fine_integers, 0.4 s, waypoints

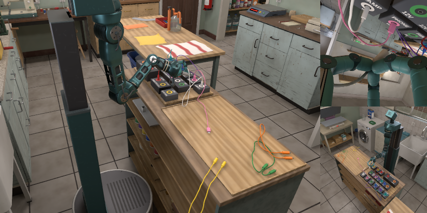R 545 89 1047, 88 26 -40, -24 97 10, 0, tips 0 -10 137, 5 3 134, -9 5 138. Base. Camera -170 -1155 1717, 34 77 -54, 92 -39 1
54480,8942,104662,-1727,19806,2605,43,0,-956,13738,525,303,13387,-859,496,13780,0,0,0

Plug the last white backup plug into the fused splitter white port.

53999,16653,103116,-7511,20086,985,0,0,111,12998,-277,-98,12780,640,-304,12575,-2,0,1
